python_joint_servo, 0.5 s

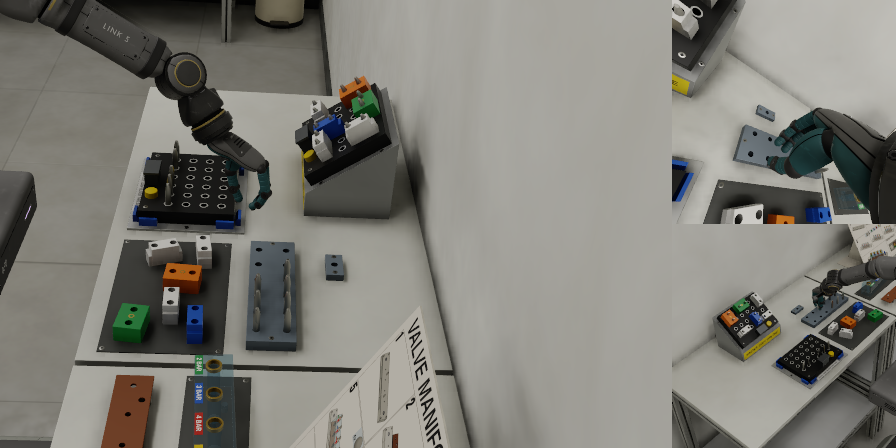R joints -5 16 0 106 -38 29 60, 549 5 113, 2 1 -100, 91 -42 1, 16, tips 12 25 104, 18 53 105, 4 53 105. Torso joints 525. Base. Camera 568 -1222 880, 8 83 -55, 100 -5 8
arm.servo_j([-0.088, 0.283, 0.005, 1.854, -0.660, 0.506, 1.039])
arm.gripper.move(0.016)
arm.move_thumb(0.012, 0.025, 0.104)
arm.move_index(0.018, 0.053, 0.105)
arm.move_middle(0.004, 0.053, 0.105)
torso.move(0.525)
base.move(0.000, 0.000, 0.000)

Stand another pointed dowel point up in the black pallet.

arm.servo_j([0.120, 0.570, 0.031, 1.542, -0.513, 0.457, 0.736])
arm.move_thumb(0.013, 0.025, 0.104)
arm.move_middle(0.004, 0.054, 0.105)
base.move(0.000, 0.000, -0.001)
